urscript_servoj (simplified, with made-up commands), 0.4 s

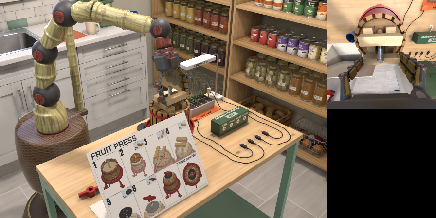R joints -31 9 18 73 -11 65 36, 628 299 272, 32 -1 -95, 3 100 0, 109. Torso joints 13. Base. Camera 1558 -581 948, -65 57 -50, 66 75 -1
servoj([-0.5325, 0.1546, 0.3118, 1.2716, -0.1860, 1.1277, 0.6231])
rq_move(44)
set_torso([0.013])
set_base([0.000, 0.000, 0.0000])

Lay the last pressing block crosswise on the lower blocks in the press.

servoj([-0.5294, 0.1518, 0.3205, 1.2848, -0.1784, 1.1193, 0.6199])
rq_move(66)
set_base([0.000, 0.000, 0.0002])
